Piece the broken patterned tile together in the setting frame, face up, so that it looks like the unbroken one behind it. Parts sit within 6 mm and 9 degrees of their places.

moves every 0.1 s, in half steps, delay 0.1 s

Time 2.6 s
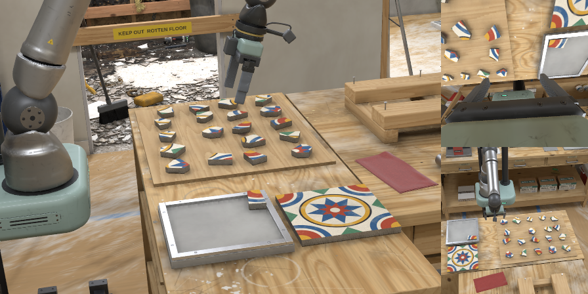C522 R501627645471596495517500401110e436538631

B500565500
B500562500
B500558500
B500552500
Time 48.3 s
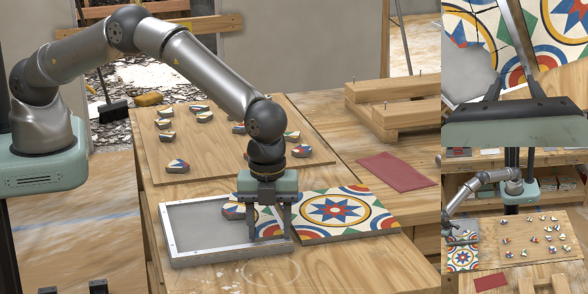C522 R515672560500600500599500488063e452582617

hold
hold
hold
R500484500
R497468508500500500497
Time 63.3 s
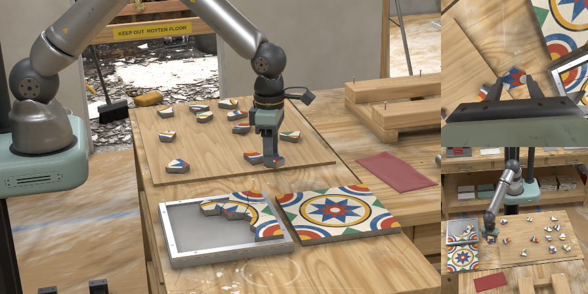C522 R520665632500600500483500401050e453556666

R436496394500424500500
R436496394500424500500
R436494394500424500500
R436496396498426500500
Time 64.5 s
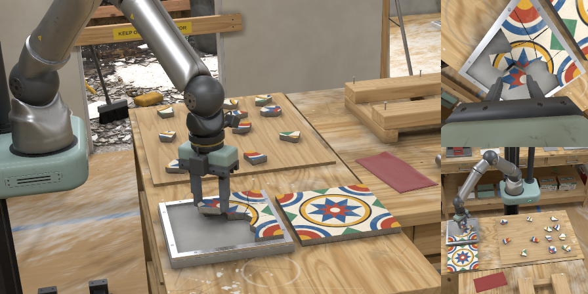C522 R488666580500600500586500450050e436553631

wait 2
R500506500
R498514500500498500500
R498516500
R500514500
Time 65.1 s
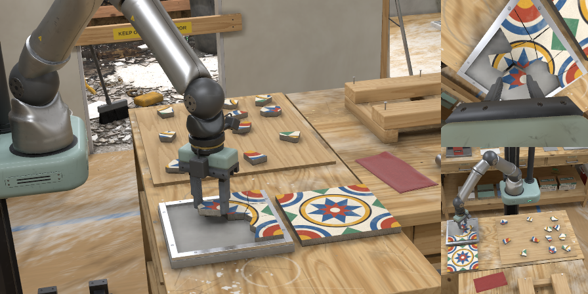C522 R488667580500600500587500450050e437553631

R502514502
R502514502
R500512502
R500512502
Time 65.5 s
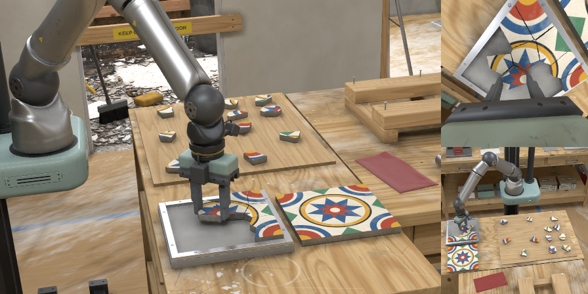C522 R488670580500600500587500450050e438555630

hold
hold
R500500500
hold
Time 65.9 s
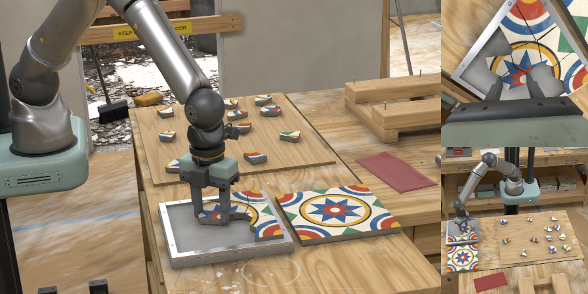C522 R488672580500600500587500450050e438555629

R500500500500500500510
R500500500500500500505
hold
hold
hold
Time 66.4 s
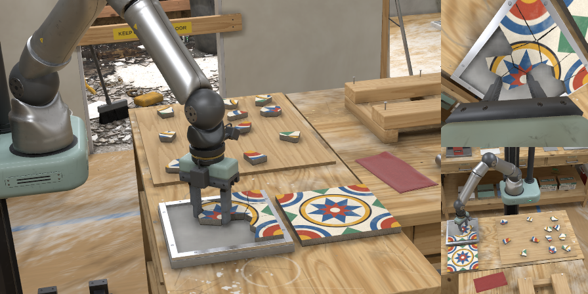C522 R488672580500600500587500450055e438555629

hold
R500486500
R501472506500500500519
R509464536
R519466569500496500500
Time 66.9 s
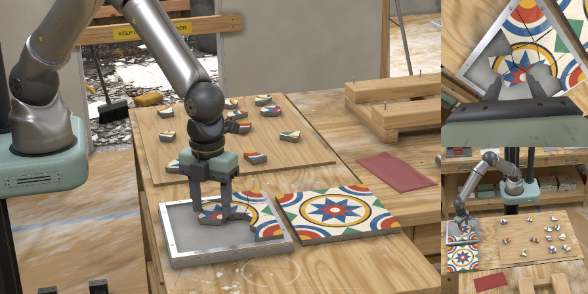C522 R488668582500600500587500450071e437554630

R525478596500490500500
R527492611500488500500
R530498617500486502500
R530500619500486502500
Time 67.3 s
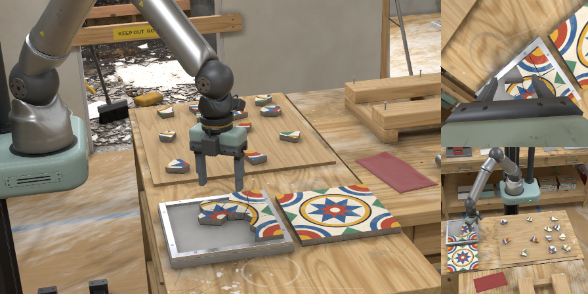C522 R494664604500600500590500457074e436548641

R530500619500486500500
R530500617500486500500
R530500617500486500500
R530500617502486500500
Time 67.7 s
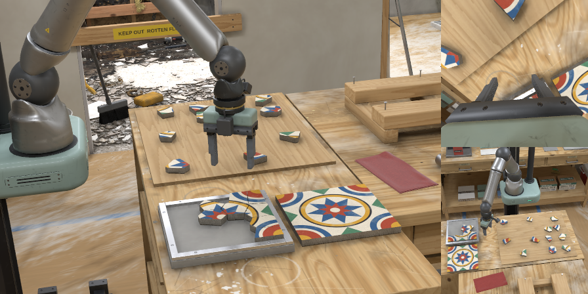C522 R501664630500600499594500467074e437545653

R530500617502484500500
R530500617500484500500
R530502617500486500500e515506553
R530500617500486500500e517508553
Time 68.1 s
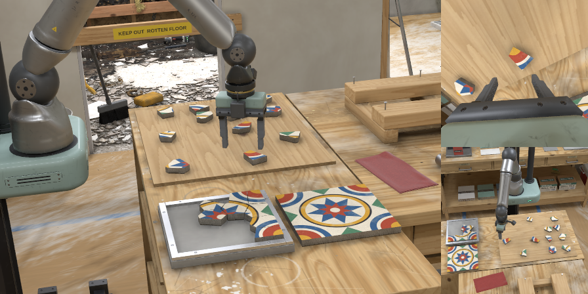C522 R507664656500600499598500478074e440545663

R530500617500486500500e517512549
R530500617502486500500e518514547
R530500617502486500500
R530500617500486498500
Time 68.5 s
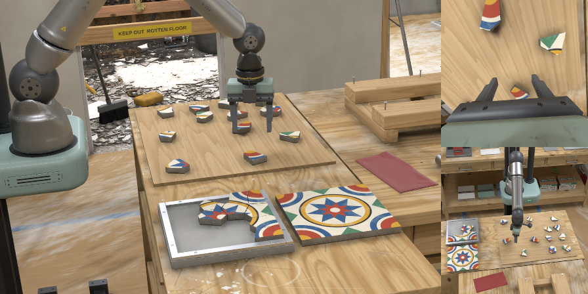C522 R514664682500600500599500489074e444547674

R530500617500486498500
R530500617500486500500
R530500619500484500500
R530500617500484500500
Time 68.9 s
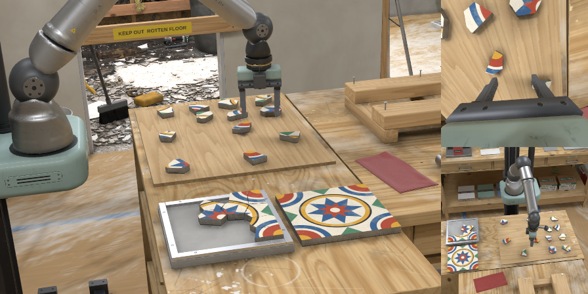C522 R520664709500600500600500500074e449553685

R529502613500486500500
R527506609502488500500
R523508594502490500500
R518512573500494498500
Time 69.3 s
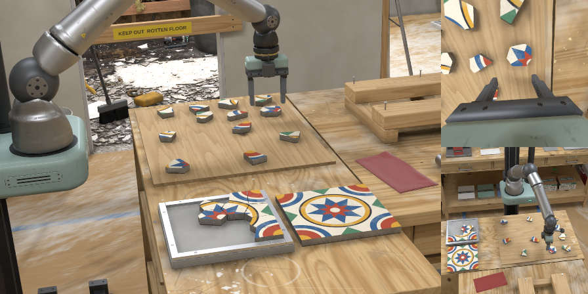C522 R526665731500600500600500509074e454563697

R512514546
R507514525
hold
R502502502
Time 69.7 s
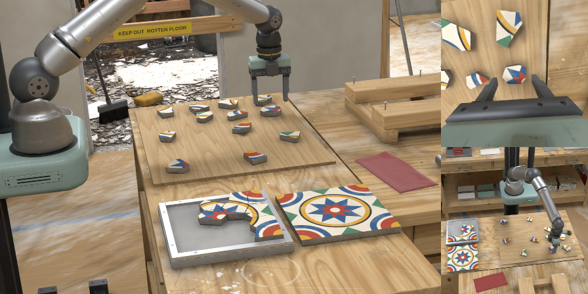C522 R529668743500600500599500512074e457570703

hold
hold
hold
R498508498500498500500
R498516498500496500500
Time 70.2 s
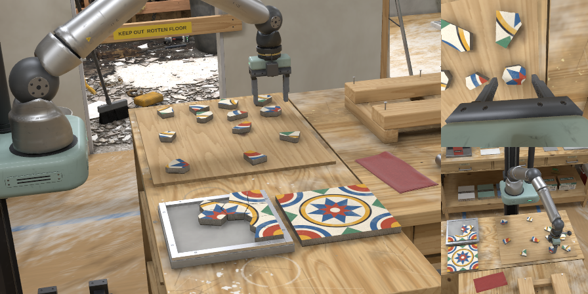C522 R529668743501600500599499512074e457570703

R498522498500496500500
R500522500
R500518500500498500500
R500512500
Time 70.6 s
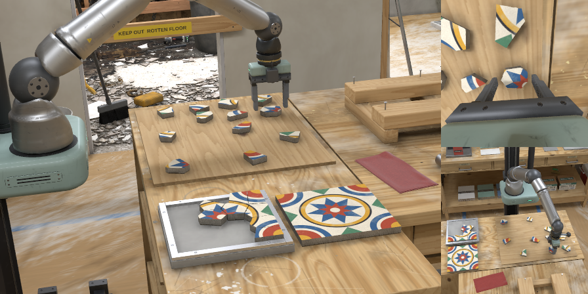C522 R529672742500600500599500514074e458571703

hold
hold
R500500500500500500474
hold
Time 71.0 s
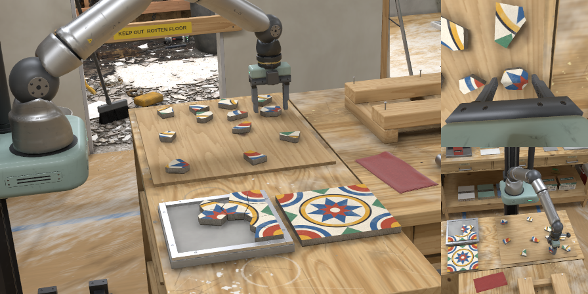C522 R529674742501600500599499515074e459572703

hold
hold
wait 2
R500486500
R499470494500502500500
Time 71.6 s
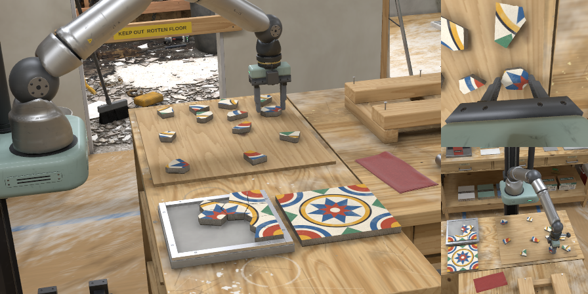C522 R529673742500600500599500515059e459572703

R493462463500510500500
R488464426500520500500
R484476399500540500500
R480490382500558502500
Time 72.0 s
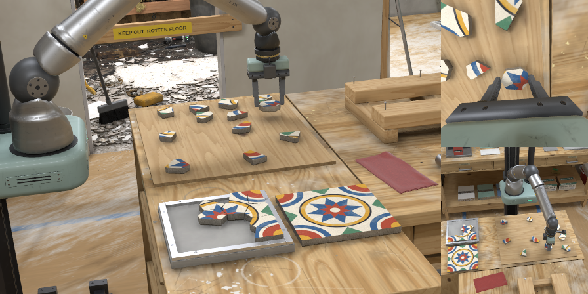C522 R527666731501600500600499503059e456565699

R479496378500566502500e475460464
R479496376500570500500
R477496378500570500500
R477498378500570500500
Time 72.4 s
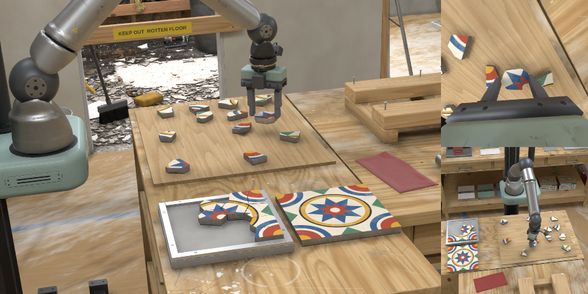C522 R522665704500600500588500453059e450555690

R479498378500568502500
R479496378500568502500
R479496378498570500500
R479496378498570500500
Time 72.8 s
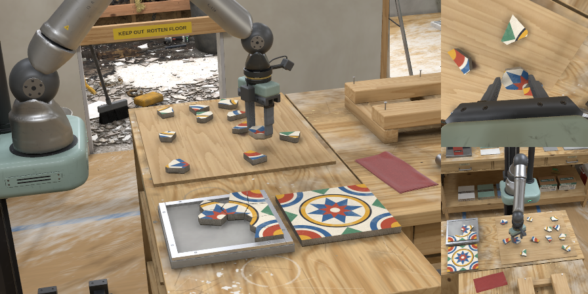C522 R517664677500600500552500415059e446550681

R479498378500568500500
R479498378500568500500
R479496378500568500500
R479498378500568500500
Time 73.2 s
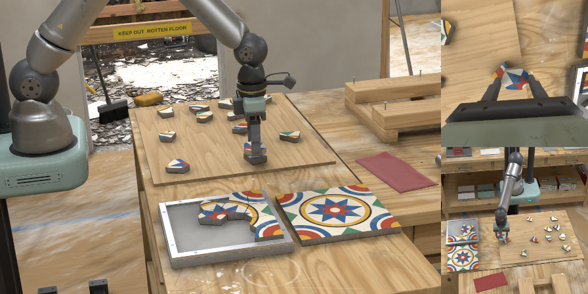C522 R513664653500600500507500400059e445549673

R478498380500570500500e514512472
R478496380498570502500
R480496380498568502500
R479498378500568500500
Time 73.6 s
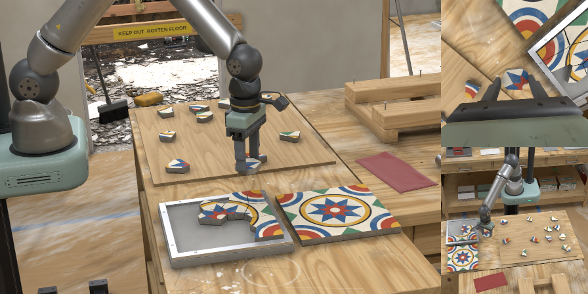C522 R508663626500600500455500411059e448551666

R479498378500570498500
R480498380498568500500
R480498382498566500500
R481500388500562500500
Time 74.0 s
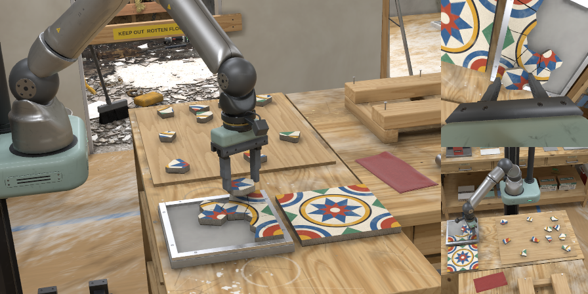C522 R503663596499600500413499451059e452557656

R483502403500546500500
R486504423500526500500
R491506448498512500500
R494508471
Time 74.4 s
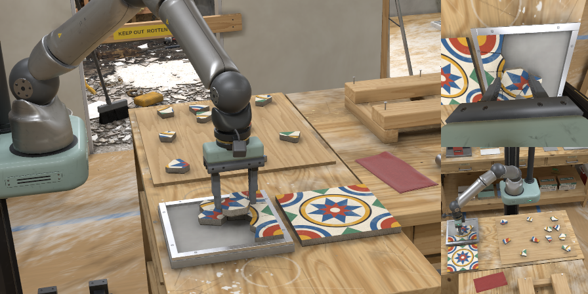C522 R499663576499600500402500480059e456564645

R500504488
hold
R500500502
hold
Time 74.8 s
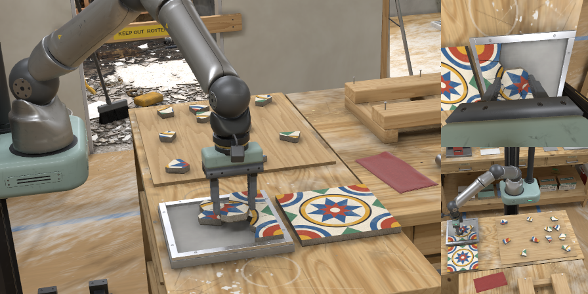C522 R499664573500600499402499480059e456566642

hold
hold
R502506500502502500500
R502514500
R502518500
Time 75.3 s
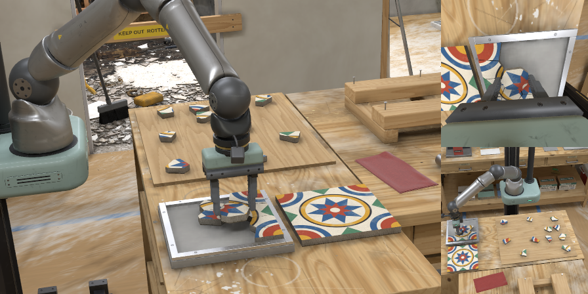C522 R499665574499600500402499481059e456566642

R500516502
R501512504
R503510506
R503508508
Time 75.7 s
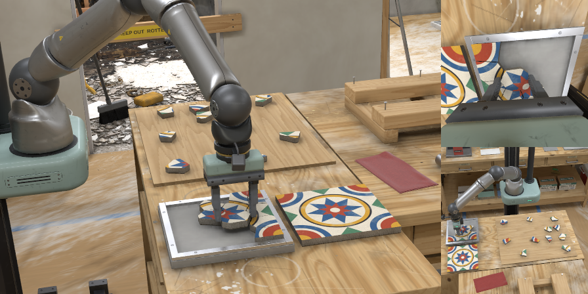C522 R500669574499600500402499481059e457568642

R503506506
hold
hold
R500500502
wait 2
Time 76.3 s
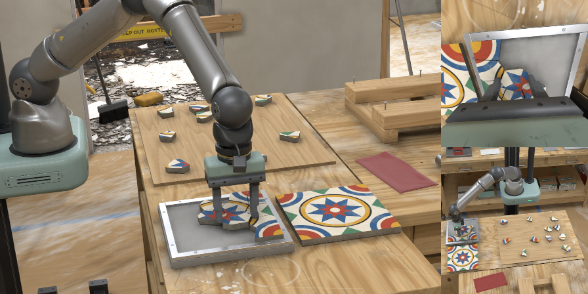C522 R500670575499600500402499481059e458568642

R500500500500500500510
R500500500500500500505
hold
hold
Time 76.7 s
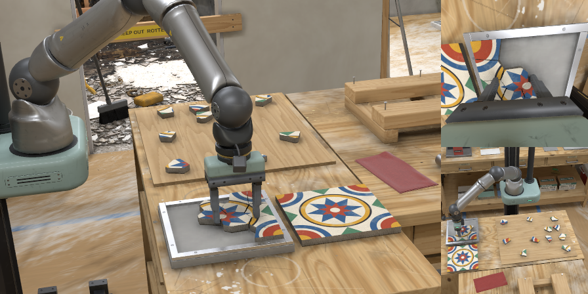C522 R500670575499600500402499481069e458568642

hold
hold
R502486502
R502472512500498500511
R505472549500496500500
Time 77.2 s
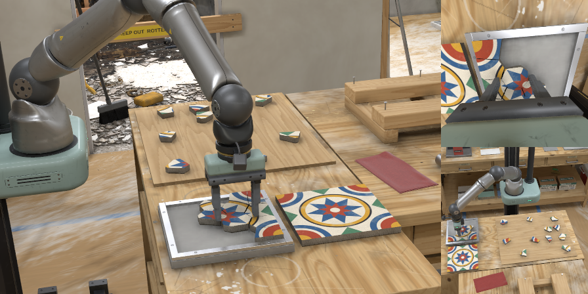C522 R500668576499600500402499481065e458567643

R508480586500492500500e491464563
R514488613500484500500
R515496621500478500500
R515500625500474500500
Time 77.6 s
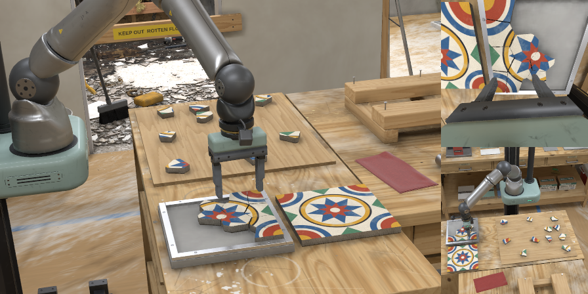C522 R503664596500600500404500472075e455560654

R515500627500472500500
R515500625500472500500
R517500626500474500500
R517500626500474502500
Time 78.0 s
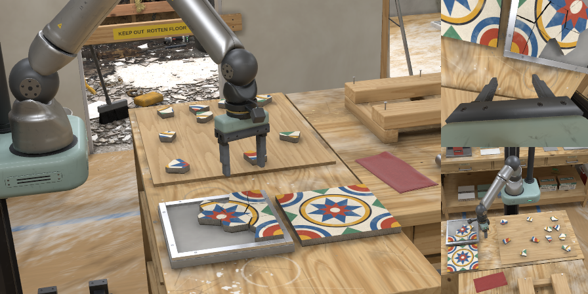C522 R506664624500600500412500452075e450553669

R515500627502474500500
R515500627502472500500
R515498623500474500500
R517500626500474500500e488500557
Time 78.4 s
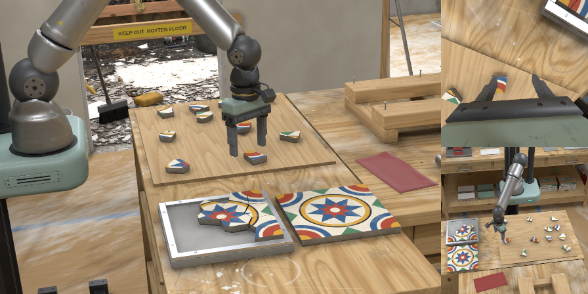C522 R509664648500600500422500437075e446550681

R517500626500474500500
R517500628500472500500
R515500625502472500500
R515500625502474500500
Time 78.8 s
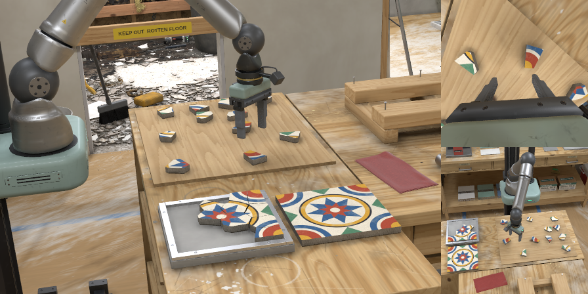C522 R513664680500600500439500421075e443550693

R517500626500474500500
R517500628500474500500
R515502625500474500500
R517500624500472500500
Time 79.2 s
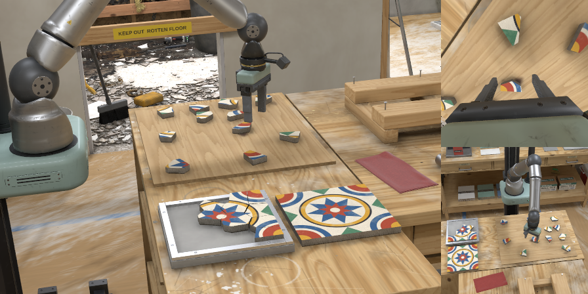C522 R517664708500600499456499410075e442553703

R517500626502472500500
R515502625502474500500
R515502625500474500500
R517502626500474500500e509552552
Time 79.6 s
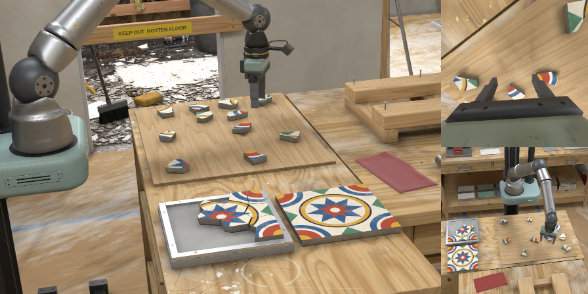C522 R520664736499600500476500403075e444561713

R516502619500476498500
R512508603500482498500
R511512580502490500500
R507514553502496500500
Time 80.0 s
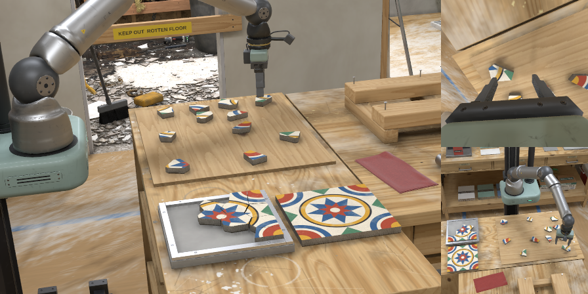C522 R523665761500600499491499400075e447573724

R504514527
R503508510
R502504502
hold
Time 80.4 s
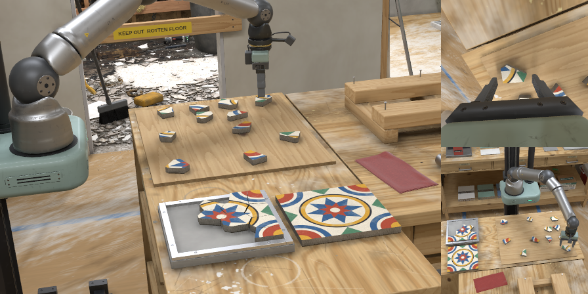C522 R524668766500600500492500400075e448579727

hold
hold
R500510500
R500520498
R500526498
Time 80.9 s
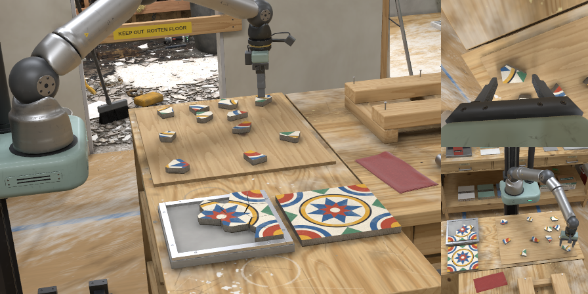C522 R524668766500600500492500400075e449579727

R500526500500498500500
R500522500
R500514500
R500506500
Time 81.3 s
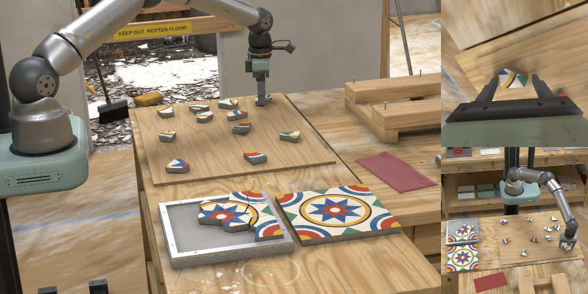C522 R524674766500600500493500400075e450581727

hold
R500500500500500500475
hold
hold
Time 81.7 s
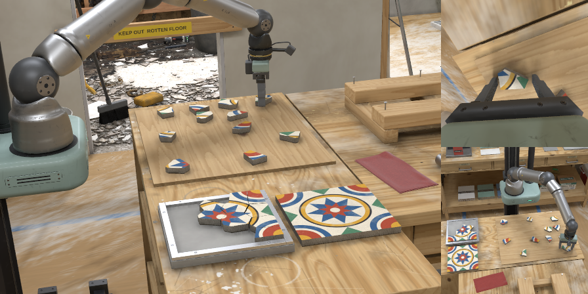C522 R524675766500600500493500400064e450582727

hold
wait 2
R500484500
R499468492
R494462459
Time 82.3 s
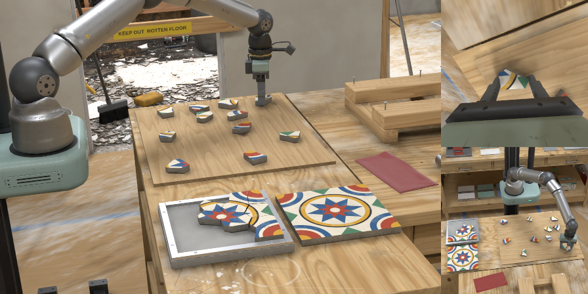C522 R524675766500600500493500400061e449581727

R487468419500498500500
R483478391500492500500
R481490378500488500500
R481496372500488502500
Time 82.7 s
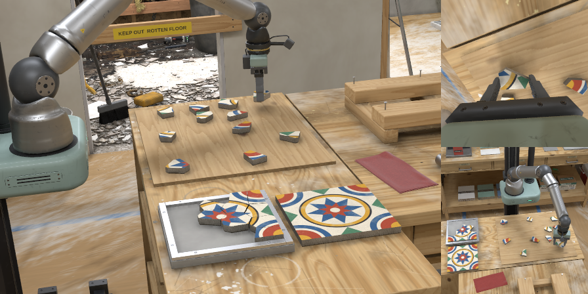C522 R521667750500600500496500400061e446568719

R481496372500488502500e489452446
R481498372498488500500e489458446
R481498372498488500500e492462440
R482498372500486502500e494466439
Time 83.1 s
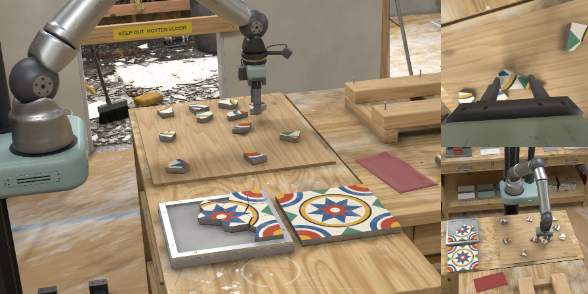C522 R517666722500600500505500400061e444557706

R481498374500486502500
R481498374500488500500
R480496372500488500500
R480496372498488500500
